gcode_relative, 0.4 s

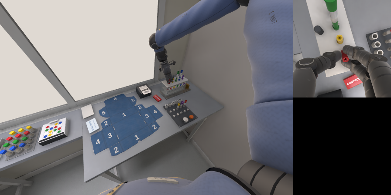R 827 -315 165, 2 -38 -92, -100 2 -3, 0, tips 0 -12 177, 15 10 178, -15 9 177. Base. Camera 137 -16 668, 70 -10 -71, -14 -99 0

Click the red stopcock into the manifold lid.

G91 G1 X0.6 Y0.0 Z5.6
